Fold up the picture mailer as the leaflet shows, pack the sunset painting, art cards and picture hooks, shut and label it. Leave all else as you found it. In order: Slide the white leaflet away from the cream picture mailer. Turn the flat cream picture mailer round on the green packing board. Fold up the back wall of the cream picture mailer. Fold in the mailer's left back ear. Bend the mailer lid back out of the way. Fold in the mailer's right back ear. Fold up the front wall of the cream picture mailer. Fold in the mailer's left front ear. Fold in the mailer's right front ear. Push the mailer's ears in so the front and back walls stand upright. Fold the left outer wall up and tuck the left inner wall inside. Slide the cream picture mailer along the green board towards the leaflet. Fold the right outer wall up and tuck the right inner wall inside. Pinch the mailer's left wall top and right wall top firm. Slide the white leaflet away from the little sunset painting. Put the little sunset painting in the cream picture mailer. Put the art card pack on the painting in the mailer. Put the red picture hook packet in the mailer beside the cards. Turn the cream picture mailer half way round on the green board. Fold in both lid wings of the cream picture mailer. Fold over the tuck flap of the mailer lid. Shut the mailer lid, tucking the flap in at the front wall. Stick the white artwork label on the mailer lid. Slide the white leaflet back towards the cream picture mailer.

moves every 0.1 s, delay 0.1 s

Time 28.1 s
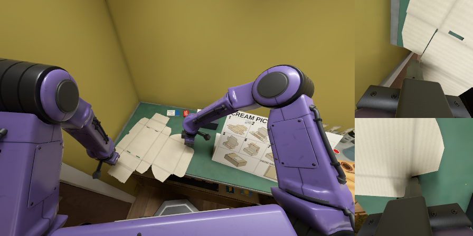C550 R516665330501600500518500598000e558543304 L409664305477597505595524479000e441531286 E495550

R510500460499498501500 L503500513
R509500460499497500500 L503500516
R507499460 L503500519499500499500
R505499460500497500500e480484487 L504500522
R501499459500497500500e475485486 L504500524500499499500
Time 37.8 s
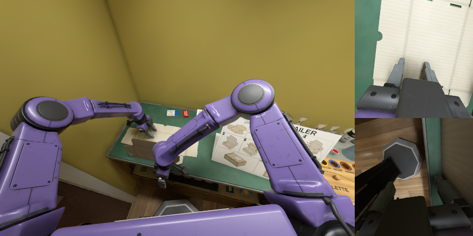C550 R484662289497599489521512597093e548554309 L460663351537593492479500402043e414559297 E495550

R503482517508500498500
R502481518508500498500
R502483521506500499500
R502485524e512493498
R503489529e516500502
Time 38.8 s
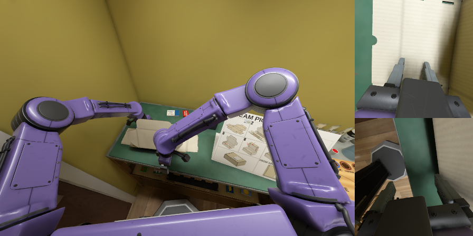C550 R487652303500600500522500598093e552545307 L460663352536593493479501402043e414559297 E495550

hold
R502507515506500498500
R504511525512500497500
R506516531516500496500
R506517529516500496500e478497495
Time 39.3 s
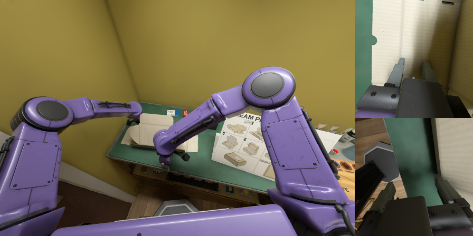C550 R487654307502600510521490597093e550544306 L460663351536593492479500402043e414559297 E495550

R505514521512500497500
R504511515
R502505500498501500500
R501499483491501501500
R506495462486501502500
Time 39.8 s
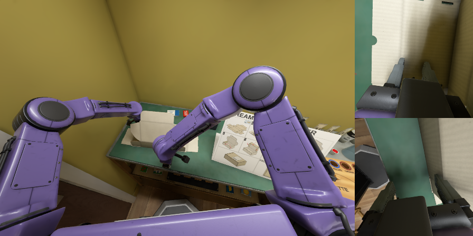C550 R489657311504597523520477595093e544543304 L460663351537593492479500402043e415559297 E495550

R513492449484501503500e524496502
R529492450486500503500e534494502
R543495460489500502478e543494501
R552498476492500501500
R554501490494500501462
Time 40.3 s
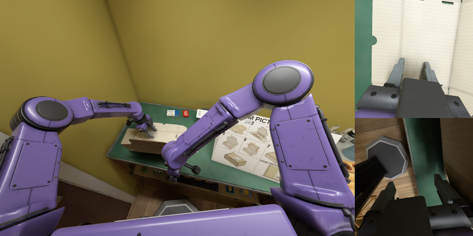C550 R499654292501600504521496598076e554540304 L460663351537593492479500402043e414559297 E495550

R545503515
R533505538498500500507e543508498
R521507556e535516502
R514509559499500499526e526519504
R509508549
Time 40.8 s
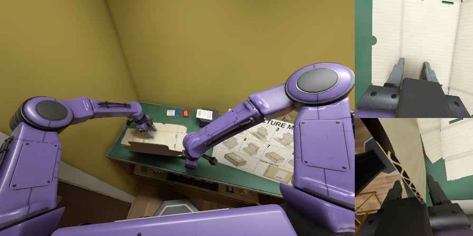C550 R515655303500600500521500598075e574541303 L460663351536593492479500402043e414559296 E495550

R502506533500500500508
R482504522
R463504519
R463501529e471512511
R475498540e485515509
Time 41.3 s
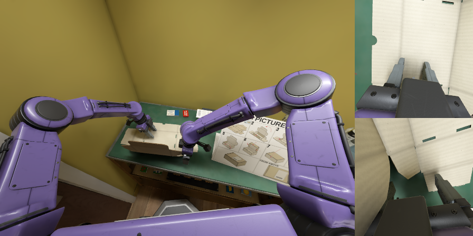C550 R509658316500600500521500598094e572546306 L460663351536593492479500402043e413558297 E495550

R483495544
R483495544
R480497538
R478499533
R477499525
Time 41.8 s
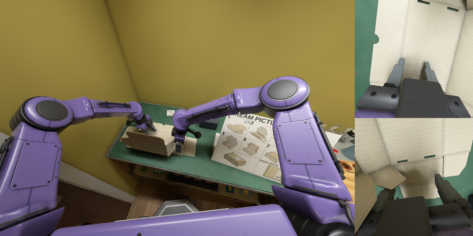C550 R501656332499600499520501598094e567552309 L460663351536593492479500402044e414558297 E495550

R477500517
R477502508e480509503
R478504500
R481506495
R487506494 L501507500
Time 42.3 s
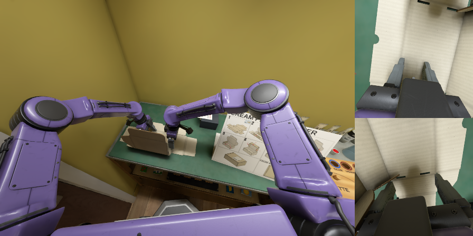C550 R492655336500600500521500598094e558556310 L460663351536593492479500402044e414558297 E495550

R504501499 L501501499
R520495506 L501495495
R524493517 L505493483
R516495525500501500485 L509494470
R507498538e499516505 L512497460
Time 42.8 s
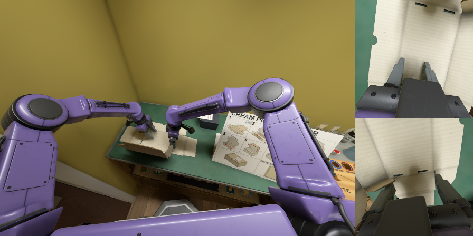C550 R496655337500600500521500598091e560554308 L461661346536593492479500402044e413556294 E495550

R502501549499500500472e493524506 L511500460
R501504557499498500500e488532507 L507503472
R501508559498497500471 L504506487
R501513554498496500500 L502509497
R501517546498496500477 L501511500
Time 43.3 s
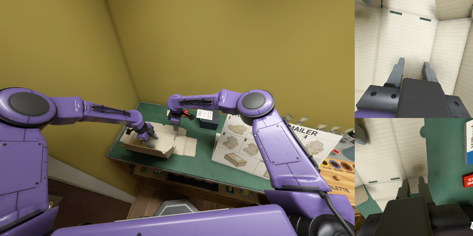C550 R497656359500600498519502598023e557565311 L464662335537593492479500402044e412549292 E495550

R500516529 L500509499
R500513516
hold
R500505504
hold
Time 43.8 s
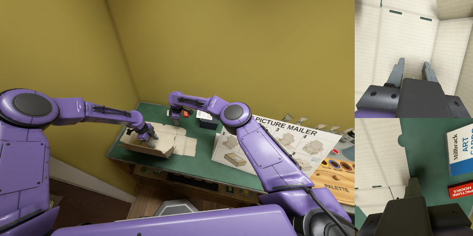C550 R497661369500600496516504599000e547577312 L464663335537593492479500402043e412550293 E495550

hold
R499501501
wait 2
R500501502
R499501502
hold
R499501502
hold
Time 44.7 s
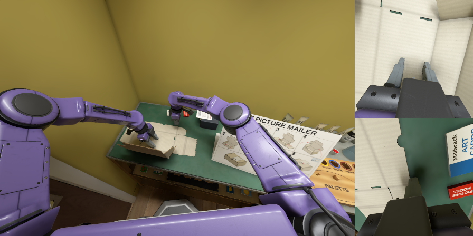C550 R497662370500600497516503599000e547577311 L464663335537593492479500402043e412550293 E495550

hold
hold
R501489494500495502500 L496502502
R503476486501489503510 L493496508
R505459476501482505509e545460501 L495495522500501500500
R505450466501478506513e550458497 L502495533
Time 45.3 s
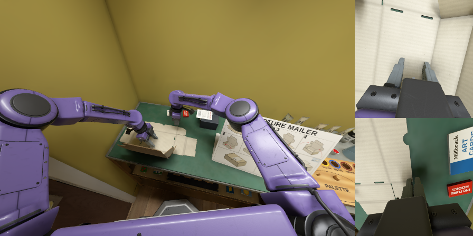C550 R497657367498600497509503600010e551573311 L463662336537593492479500402044e411550292 E495550

R504447457502474507500e551460493 L506499528
R503449451502472507510e548464489 L505503517
R501453447502470508500 L503508506
R499454444501470507508 L500511501
R497457443501470507500 L499509500
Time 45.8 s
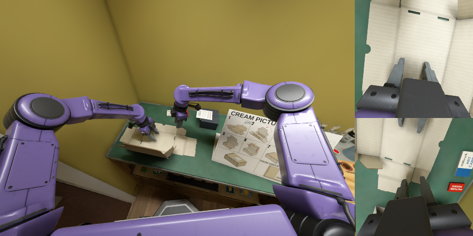C550 R498635348488599499470498595037e572556308 L464663345537593492478500403043e414555295 E495550

R495462442501472507507e532486485
R491475440501475506500e524492489
R485487438501479505500e514495493
R481499438500482504500e503496497
R480506444500485504500e496497500
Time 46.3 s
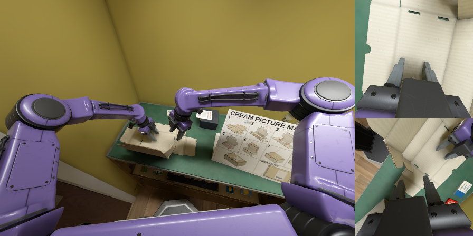C550 R495623322480598496437491577044e584550303 L464663346537593492478500402043e414556296 E495550

R484510460e494502503
R489511478499495501500
R495509493
R498505499499499500500
hold
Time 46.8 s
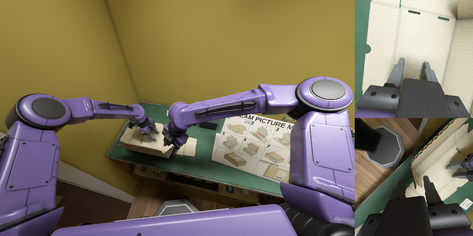C550 R490626308478597493429489570044e582550304 L464663346537593492478500402043e414556296 E495550

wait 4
R500501503
hold
hold
hold
R497509502
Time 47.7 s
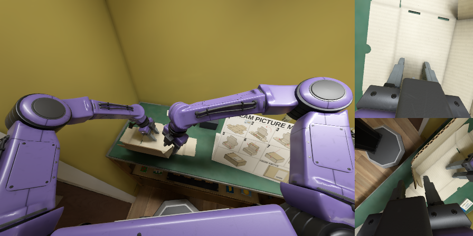C550 R490626308478597493429489570044e582550304 L464663346537593492478500402043e414556296 E495550

R495518501
R494525500
R494524500
R496517501
hold
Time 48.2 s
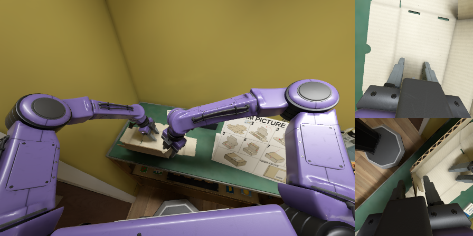C550 R488634308478597493429489570044e579553306 L464663346537593492478500402043e414556296 E495550

hold
hold
R500501502500500500460
R499501502500500500460
R499501502500500500471
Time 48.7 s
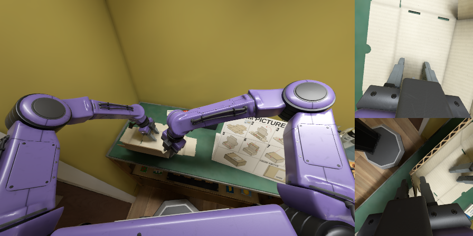C550 R488635308478597493429489570014e579554307 L464663346537593492478500402043e414556296 E495550

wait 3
R500500502
R500498502503499499500
R500496501506499499500
R500495501509500498500
R500495501509500498500
